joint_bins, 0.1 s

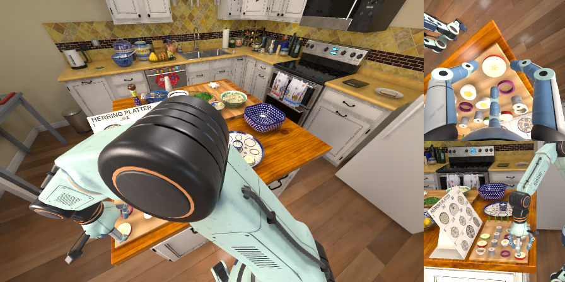R joints -50 28 97 -8 51 31, 319 392 60, 0 -1 -100, 91 41 0, 64, tips 0 -40 147, 35 20 147, -34 20 147. Torso joints 276. Base. Camera 45 171 616, 64 -33 -70, -47 -89 0

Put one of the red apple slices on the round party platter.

128 130 129 128 124 128 111 128 131 128 126 127 128 130 127 128 128 128 128 128
